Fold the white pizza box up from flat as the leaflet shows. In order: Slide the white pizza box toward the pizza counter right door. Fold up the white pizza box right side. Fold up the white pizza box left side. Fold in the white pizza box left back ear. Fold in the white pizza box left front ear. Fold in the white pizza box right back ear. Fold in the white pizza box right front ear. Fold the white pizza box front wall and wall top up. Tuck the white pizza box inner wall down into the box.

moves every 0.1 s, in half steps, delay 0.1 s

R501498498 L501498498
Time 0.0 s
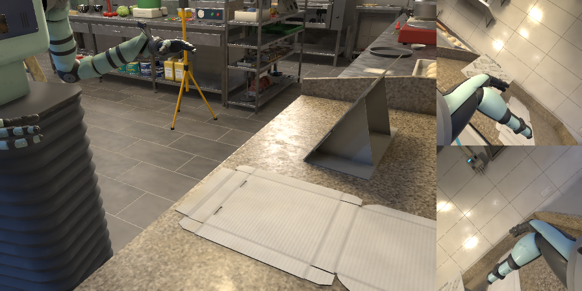C527 R421559381588495547547490412080t513490603i518589604m503590605e303572402 L467556517520505402402504480081t513510603i518411604m503411605e366579552

B502504496
B506514487
B511527474
B517539463
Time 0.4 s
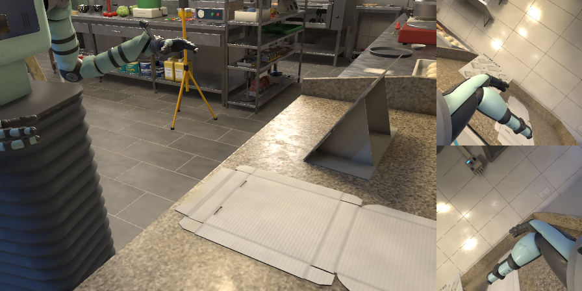C527 R420559382590494544543490410080t513490603i518589604m503590605e305572410 L471555515516506401401505484081t513510603i518411604m503411605e374579557

L513506517 B521547455
B524552450
B524553449
B522549453
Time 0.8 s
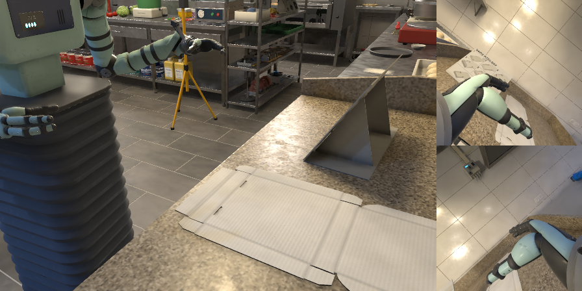C527 R425559395595495530530490405080t513490603i518589604m503590605e313572436 L495556520501505400400504499081t513510603i518411604m503411605e403579573

B519541460
B514532469
B508519481
hold
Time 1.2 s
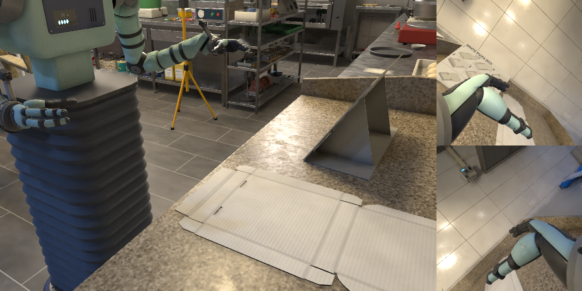C527 R429559400598495521520490403080t513490603i518589604m503590605e319572452 L510557518492505400400504509081t513510603i518411604m503411605e422579580

hold
hold
hold
hold
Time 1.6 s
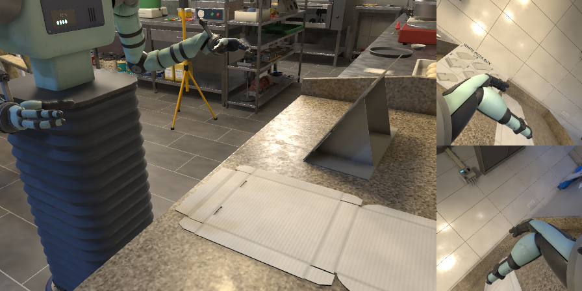C527 R426559399598494521520490403080t513490603i518589604m503590605e320572453 L508555517492506401400505509081t513510603i518411604m503411605e422579580

hold
hold
hold
hold
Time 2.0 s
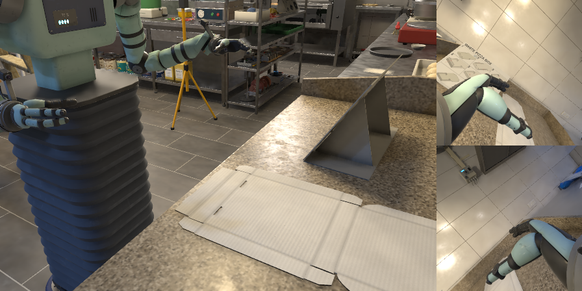C527 R427559400598495521520490403080t513490603i518589604m503590605e320572453 L509556518492505400400504509081t513510603i518411604m503411605e422579580

hold
R500500498 L500500498e500498508
R502510500e494508490 L502510500e503498528
R502526500e492520486 L502526500e505504544
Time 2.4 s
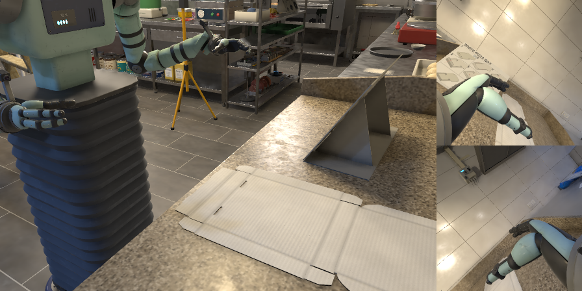C527 R427560400598495521520490403080t513490603i518589604m503590605e319572452 L509557518492505400400504509081t513510603i518411604m503411605e422578582

R502540500e490530484 L502540500e507514544
R500550498e485530474 L502550498e505520536
R500552498e485528474 L500552498e503524526
R500544498e494532488 L500542498e505528520
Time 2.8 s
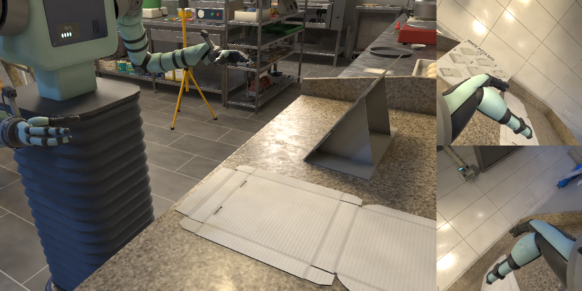C527 R427571400598495521520490403080t513490603i518589604m503590605e316579447 L509568518492505400400504509081t513510603i518411604m503411605e424582590

R500540498e498536496 L500538498e507528518
R500542498500500500500e496534492 L500542500e504530514
R500542500e496532492 L500540500500500502500e502530512
R500538500e496530494 L500536498e504530510
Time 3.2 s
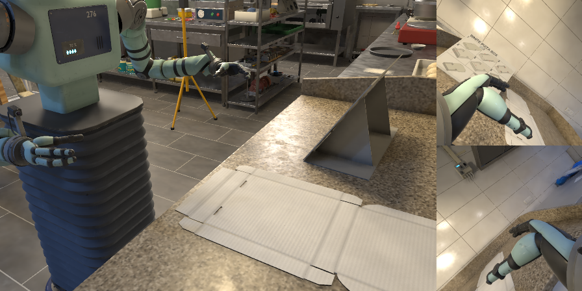C527 R427580400598495521520490403080t513490603i518589604m503590605e315586445 L509578518492505400400504509081t513510603i518411604m503411605e424589593

R500536498e496530492 L500536498e504530510
R500528498e500532498 L500528500500500498500e504526512
R500514500e502528508 L500514500e506516514
Re500512506 L500502500e504504510
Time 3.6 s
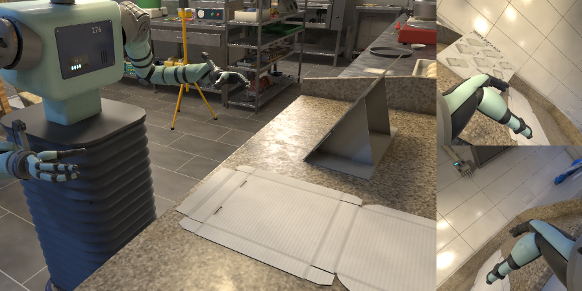C527 R427587400598495521520490403080t513490603i518589604m503590605e315593445 L509584518492506401400504509081t513510603i518411604m503411605e426594596

L498496500
hold
R498500498
hold
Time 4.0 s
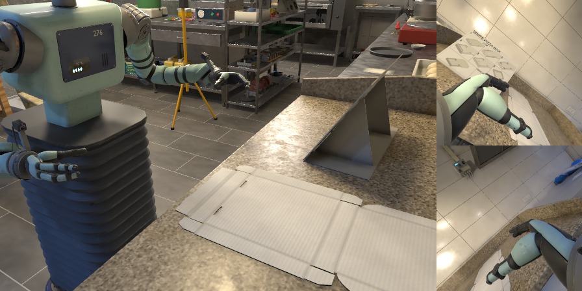C527 R427586400598495521520490403080t513490603i518589604m503590605e315593445 L509584518492505400400504508081t513510603i518411604m503411605e426594597

E493501
E470506
E439512
E413517
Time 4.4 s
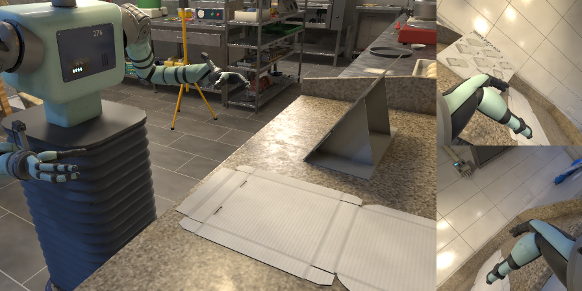C527 R427587400598495521520490403080t513490603i518589604m503590605e315593445 L509584518492505400400504509081t513510603i518411604m503411605e426594597

E406518
E421515
E451509
hold
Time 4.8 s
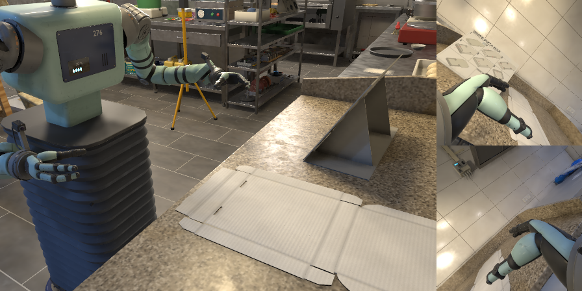C527 R427587400598495521520490403080t513490603i518589604m503590605e315593445 L509584518492505400400504509081t513510603i518411604m503411605e426594597

hold
hold
hold
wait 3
R510504501498496501500
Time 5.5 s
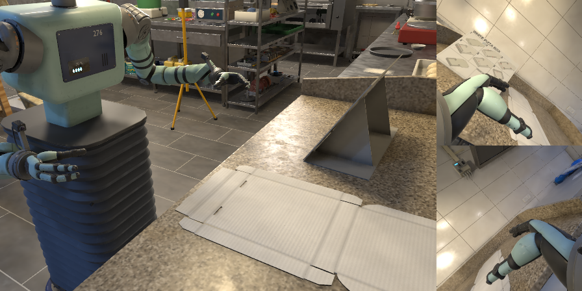C527 R427587400598495521520490403080t513490603i518589604m503590605e315593445 L509584518492505400400504509081t513510603i518411604m503411605e426594597

R527512508498490504500
R551524513496484509500e540536485
R573534519493476516500e558548472
R593544526489468522500e573552454
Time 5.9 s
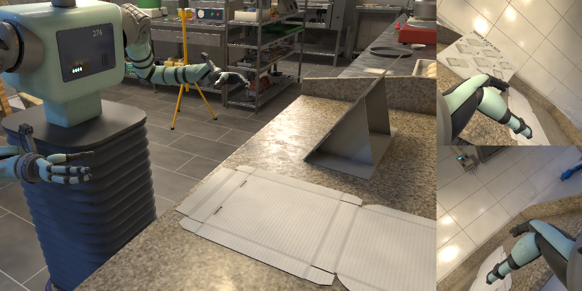C527 R435591402595500530530489405080t513490603i518589604m503590605e323600440 L509584518492505400400504509081t513510603i518411604m503411605e426594597

R611546534484462525500e594554442
R621546539478458531500e613550436
R628544543472456536500e629542432
R627538541466456538500e642528431
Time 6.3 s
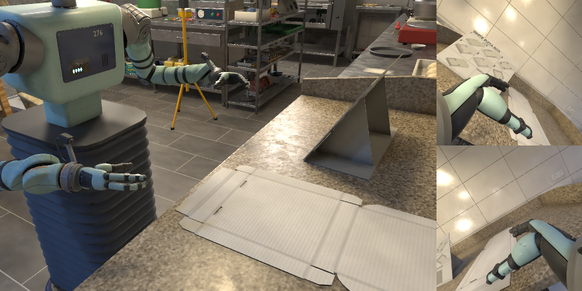C527 R460602411581523554558486420080t513490603i518589604m503590605e346610426 L509584518492505400400504508081t513510603i518411604m503411605e426594597

R622528537461458541500e651510430
R613516528455462542500e654494436
R601504516451466539500e649478443
R587492508450472538500e640464451
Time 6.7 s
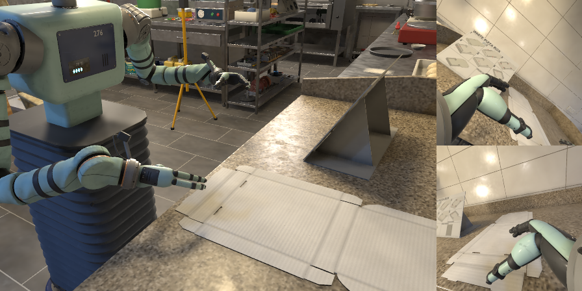C527 R485610418550561562583486446080t513490603i518589604m503590605e379610412 L509584517492505400400504508081t513510603i518411604m503411605e426594597

R572478498450480533500e625454461
R559470490454486528500e606452472
R543468487462492522500e585454479
R530470488469496515500e561462486
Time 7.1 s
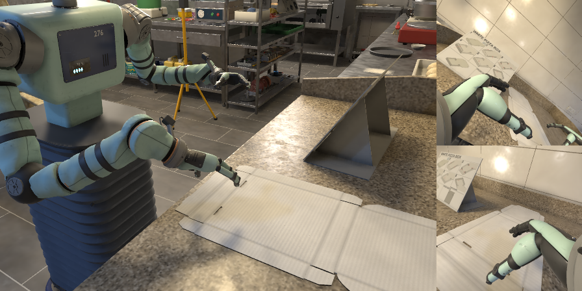C527 R500607416524588541592492462080t513490603i518589604m503590605e402600405 L509584518492505400400504508081t513510603i518411604m503411605e425594597

R517476490480498509500e539474492 L497496499
R506486494490498503500e519488496
hold
hold
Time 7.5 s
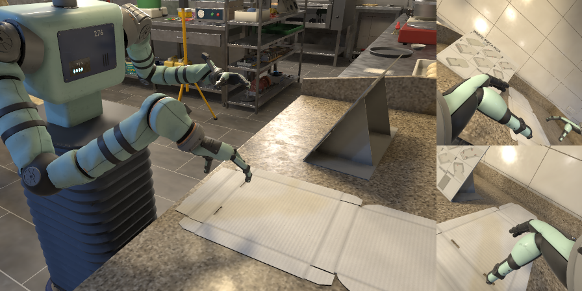C527 R503603414518594530593493465080t513490603i518589604m503590605e407596403 L509584518492505400400504508081t513510603i518411604m503411605e426594597

R497498499500500500500
hold
L498498497
L500506484503504498500e512510489
R497496499 L503518461509512495500e529524474
L506530434513518495500e547536457
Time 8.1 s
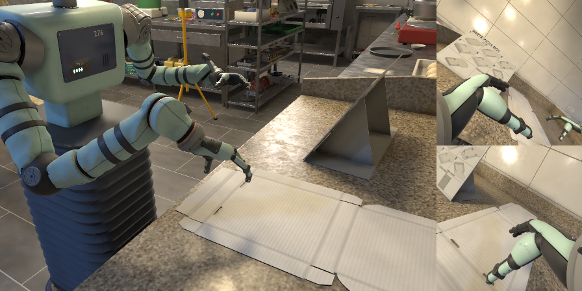C527 R503603414518594530594493465080t513490603i518589604m503590605e407596403 L510585515489507401401505511081t513510603i518411604m503411605e428597594

L511542406521524493500e568542441
L510550379531530489500e585542422
L510554359540536485500e598538405
L509550345547536482500e608526391
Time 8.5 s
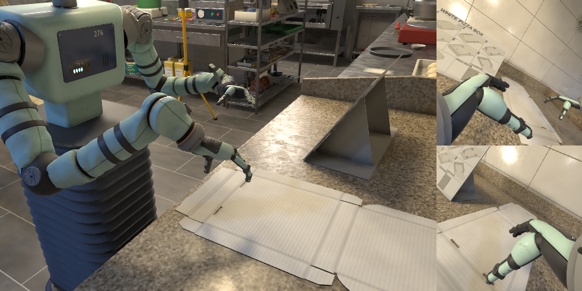C527 R504603414518594530593493465080t513490603i518589604m503590605e407596403 L511596492471526408406508532081t513510603i518411604m503411605e445606577

L507542342554534478500e613510379
L509528350559530471500e607494373
L511514365561524466500e598478373
L515496384558516460500e585464383
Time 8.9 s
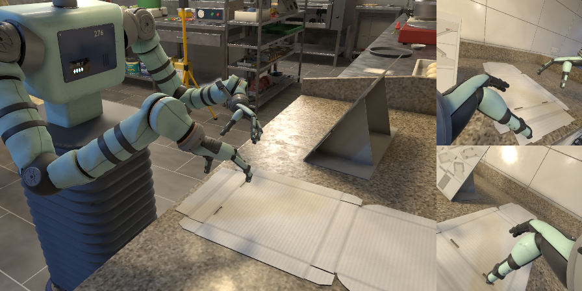C527 R504603414518594530593493465080t513490603i518589604m503590605e407596403 L513607460459564435419506558081t513510603i518411604m503411605e468605550

L516482406551508460500e570458396
L515474429542502465500e552460413
L515474453530500472500e535466436
L509480474517500481500
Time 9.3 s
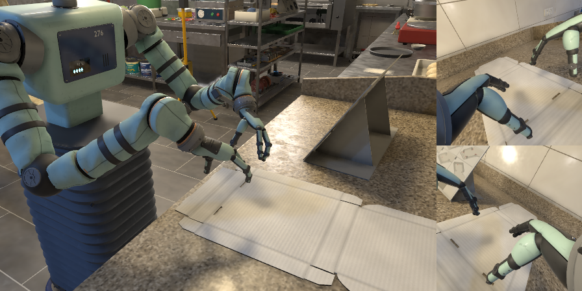C527 R503603414518594530593493465080t513490603i518589604m503590605e407596403 L517605442477591465424505565081t513510603i518411604m503411605e479597531

L502488492508500491500
L499494498
hold
hold
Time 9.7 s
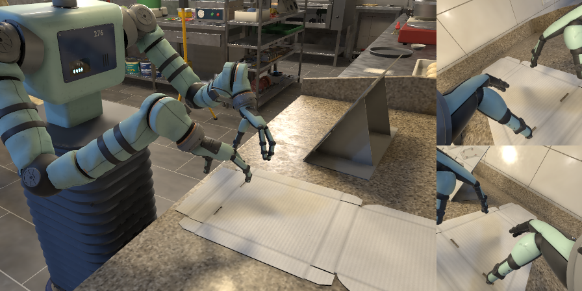C527 R503603414518594530593493465080t513490603i518589604m503590605e407596403 L518603440482594470424506565081t513510603i518411604m503411605e480596529

hold
hold
L497494502
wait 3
R505510497 L505510497
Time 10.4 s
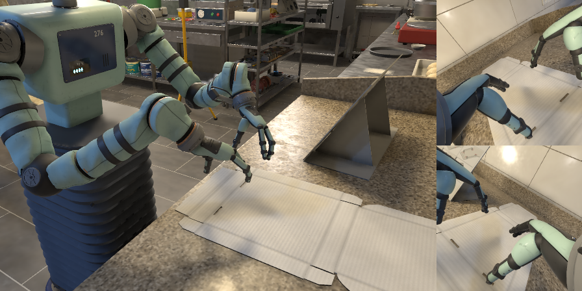C527 R503603414518594530593493465080t513490603i518589604m503590605e407596403 L518603440482594470424507565081t513510603i518411604m503411605e480596529

R514524492 L514524492
R521536488 L521534488499500498500
R523544484 L526542485
R525546483 L528548484
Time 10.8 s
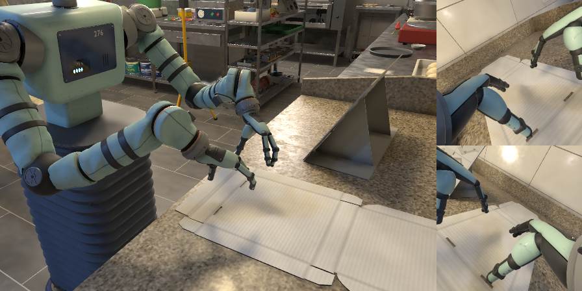C527 R507610412518594530594493465080t513490603i518589604m503590605e408596404 L522609438483594470424507565081t513510603i518411604m503411605e480596528

R523546484498502501500 L523548484
R519550489 L519550489
R512550493 L512550493
R502538496 L505540497
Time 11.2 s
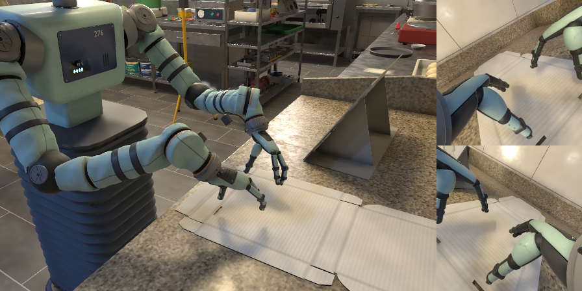C527 R512622409517594530593494465080t513490603i518589604m503590605e410596405 L527621434483594470424507565081t513510603i518411604m503411605e480595525

R497526499 L500528500
R498518501 L497518502
R499512503 L497512502
R498508501 L498508501
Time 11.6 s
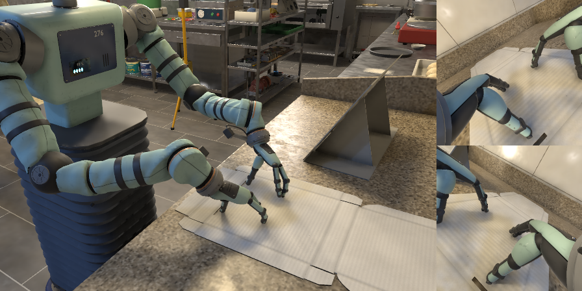C527 R512627408518594529593493465080t513489603i518589604m504590605e409596406 L528627434483594470424507565081t513510603i518411604m503411605e479596525

R498510501 L498508501
hold
L498508501
hold
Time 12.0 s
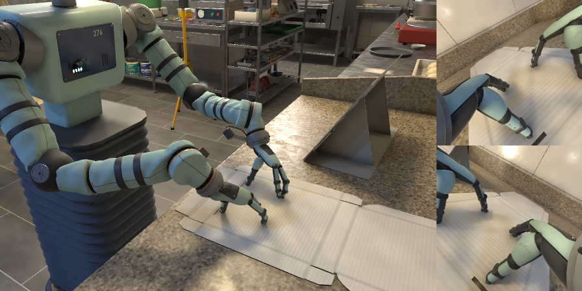C527 R512628408517594529593494465080t514489603i518589604m504590605e410596406 L528628434482594470424507565081t514511603i518411604m504410605e479596525

Lt499500500
R498510504 L497508502
R491508508t498501500 L490508506
R480506514m499500501 L479508512
R471506518m499499501 L469508518
R463508523 L462508522t497501499
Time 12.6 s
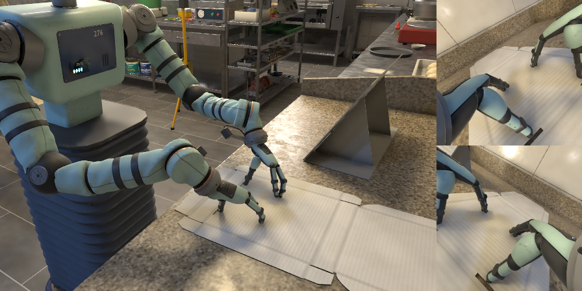C527 R509628410517594529593494465080t513491604i518589604m504593605e407598407 L525628436483594470424507565081t514509604i518411604m504408605e477598528

R452506529t499498500m499496501 L451506528
R445506533 L442506531m499502501
R442506535t499498499m499496500 L439508534t496503499m499502501
R439506534t499498499 L441508533
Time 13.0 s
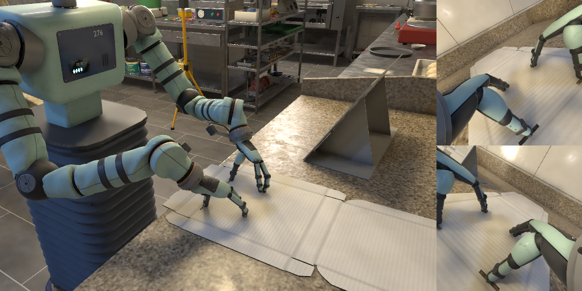C527 R499628417518594529593493465080t513490603i518589604m503591605e397604409 L514628442483594470424507565081t513509603i518411604m503409605e470604535

R439506534m499496500 L441508533m500503500
R441506534 L439508534
R441506534t498498499 L439508534t497502499
R444506534m500498501 L442508535500500500500
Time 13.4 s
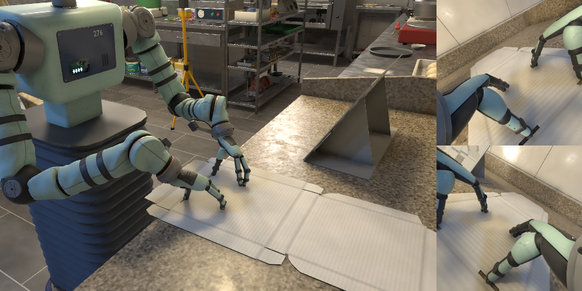C527 R486628424518594529593493464080t513489603i518589604m503589605e386609413 L501628450483594470424507565081t513510603i518411604m504411605e461609543

R452506529 L451508530m499501501
R462504522 L462508522
R477506513m499498501 L479508512
L491508505t497503498
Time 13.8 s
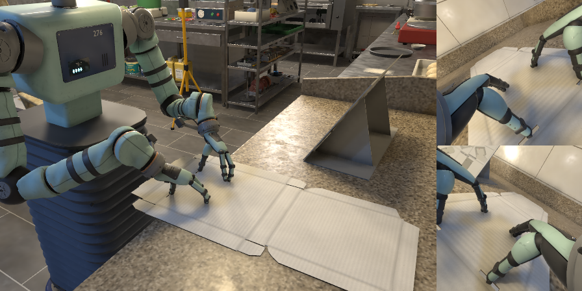C527 R479628428518594529593493464080t513490603i518589604m503590605e379611416 L494628454483594469424507565081t513510604i518411604m504410605e456611547

hold
Lt495504498
R497502502t499502501i500498501m500495501 L497506502t497504498
R497490502t499509501i500492501m500490500 L497492502
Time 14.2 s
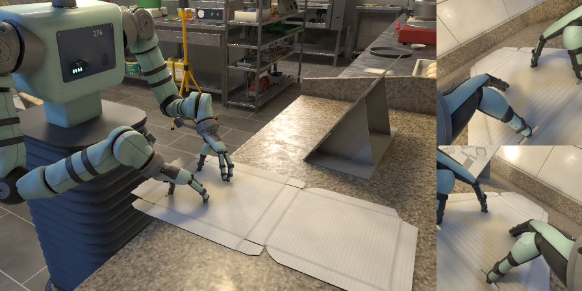C527 R479628428518594529593493465080t513491604i518589604m503590605e379611416 L494628454483594469424507565081t513509603i518411604m503410605e456611547

R496476500499498498500t499512501i500489501m500487500 L497480502500502500500t496504498
R488472495496488493500i500488500m500489500 L499476498503512494500t498503499
R475478489492480486500t500508500i500489500m500488500 L501484497507524489500t500499501m500499499
R470484483489476485500i500490500m500489500 L502490495511530487500t501497502
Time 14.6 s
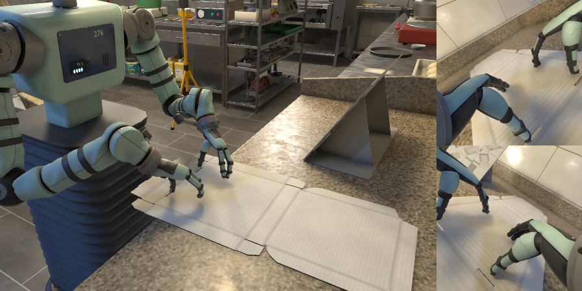C527 R476623427521594527595487473057t512504606i518574605m503575605e376610412 L494624454484595474431508572081t510513602i518411604m503411606e460610547

R469486481489476485500t500503498i500495500m500495500 L502490495511530487500t502497502
R471486482491476484500t500503500i500500499 L502490495509530488500t503499501
R471488482490474483500t501515499i500489499m500493499 L502492495508530486500t502500500
R471490482490474483500t500501500i500499500m500498500 L502492495508530486500
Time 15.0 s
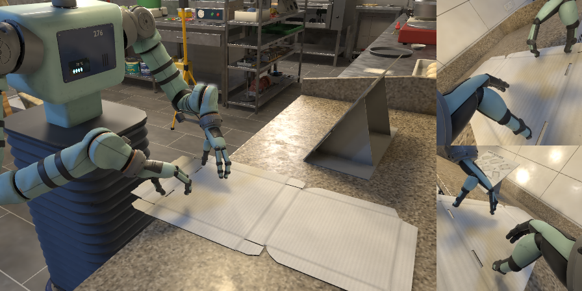C527 R470621423527593524596474493045t513510605i518567605m503568605e366606403 L495623453490598484450509586081t512511603i518411604m503410605e468605547

R472492484493476483500t500503500i500497500m500498500 L500494496508530486500
R475494484495476482500t500497500i500504500m500502500 L501494497508530486500
R477494483495476482500 L498496497507530484500
R478496482495476480500 L497498499506530485500
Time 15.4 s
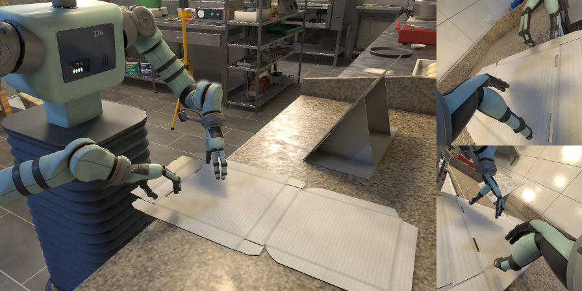C527 R465619419535591524592462512043t513511605i518567605m503567605e357598393 L495623452498600492472507596081t513511603i518411604m503410605e475601546

R479500484497476479500 L497498499504530486500
R482500485498476480500e483454457 L497498499503528485500
R483502482498476480500 L497500502502528483500
R483504482498478480500 L495502503502530483500
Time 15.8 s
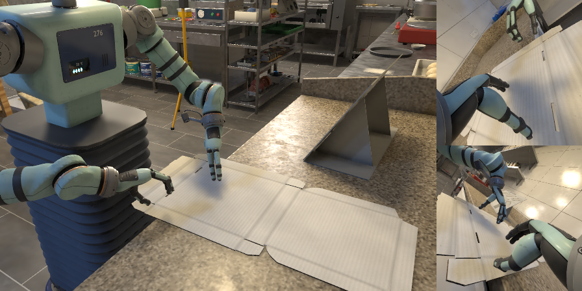C527 R461620415543585530581449529044t513511605i518567605m503567605e352588384 L495623451509599493495507600081t513511603i518411604m503410605e479599547

R486504483500478479500 L495502503500530484500
R487502485499476478500 L495502503500530484500
R485500486499476478500 L495502503500530484500
R487502489499482482500 L495502503500530484500e506494503
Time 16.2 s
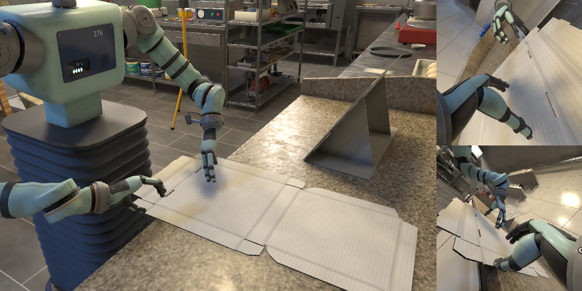C527 R458621411551578537566437542044t513511605i518567605m503567605e350592389 L494624452520598490518506598081t513511603i518411604m503410605e481596549

R492500493501486486500 L495504503501528486500
R495498496 L498512504500516491500
L499518503
R499498503 L498520501500500500500
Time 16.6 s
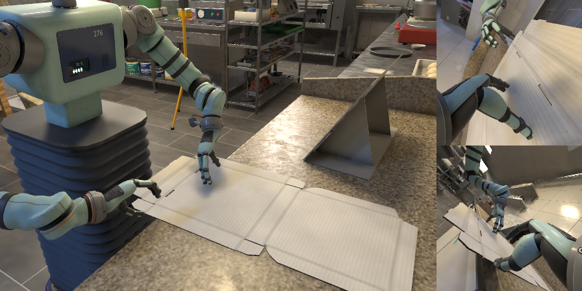C527 R457621410553574541559433545044t513511605i518567605m503567605e351595391 L494627452525596487532504595081t513511603i518411604m503410605e481596550

L498518501
L498516501
L499518503t501498501
Lt503497501
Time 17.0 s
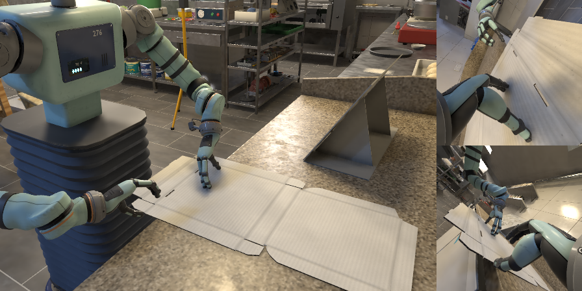C527 R457621410553574540559433545044t513511605i518567605m503567605e351595391 L493629451526596488531504595081t510513602i516411604m503410605e480597549

Li502500500m501500500
Lt505496502
Lt506495502i503500500
Lt507494502
Lt507494503i503500501m500500501
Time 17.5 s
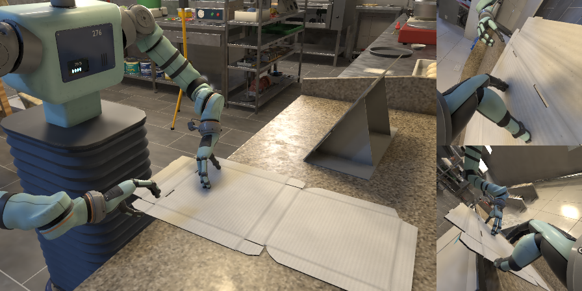C527 R457621410553574540559433545044t513511605i518567605m503567605e351595391 L493629451526596488531503595081t510513602i516410604m504410605e480597549

R503496501 Lt507493503i504500501m500500501
R504496502 Lt508493503
R504496502 Lt508492503
L502518503t508492503
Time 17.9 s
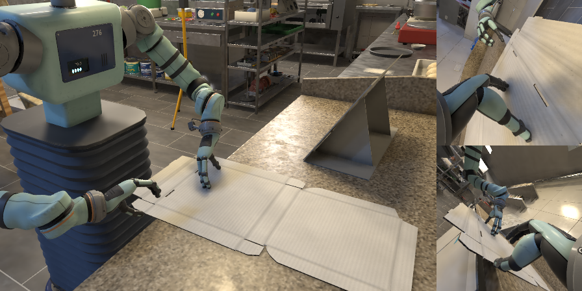C527 R457621410553575540559433545044t513511605i518567605m503567605e351595391 L494628452526596488531503595081t511513602i518410604m504410605e480597549

Lt509492503i503501501
Lt509491503i503502501
R501510502501500497500 Lt510491503m500501501
R503532505505498493500
R506538510507498492500 Lt510490503m499502500
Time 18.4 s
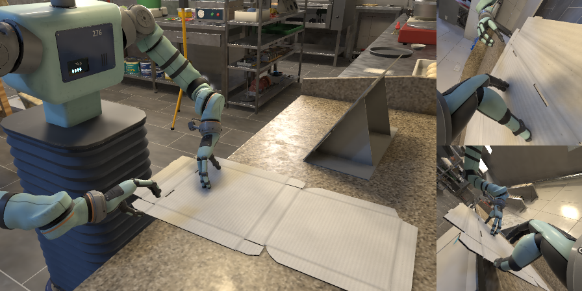C527 R457623410554573541558432545044t513511605i518567605m503567605e352598394 L494628452526596488531503595081t511513602i518410604m504410605e481597549

R510530517 Lt511490503
R512518521 Lt511489503i501502500
R515502522
R510490517 Lt511488504
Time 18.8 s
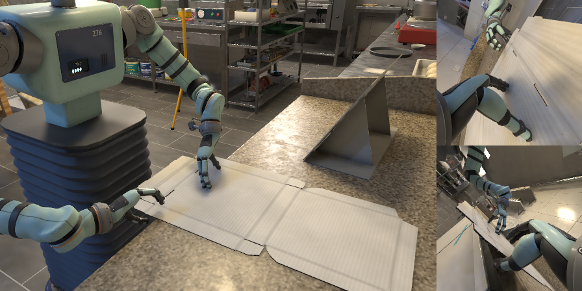C527 R459628414556570543556429543044t513511605i518567605m503567605e355601398 L494628452526596489532503595081t511513602i518411604m503411605e481597549

R504480507 Lt512488504
R501472502 Lt512487504
R502470503499500503500t500501500e494484478 Lt512487504
R506468506496500505500t500503500e498478471 Lt512487504i501502501m501500501
